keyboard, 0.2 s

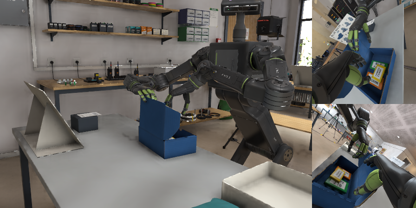R -23 258 1184, 24 83 -50, 42 -55 -72, 93, tips 15 -7 124, 21 101 126, 4 100 125, -13 101 122, -30 100 105. L 94 256 1117, -9 100 1, 96 9 -25, 39, tips 15 -20 124, 21 -75 125, 4 -75 125, -13 -76 122, -28 -78 109. Base. Camera 1202, 0 20 98, 100 -1 0

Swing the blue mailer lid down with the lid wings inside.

L> r21 s5 i1 q8 j1 thumb 0 7 1 index 0 -2 0
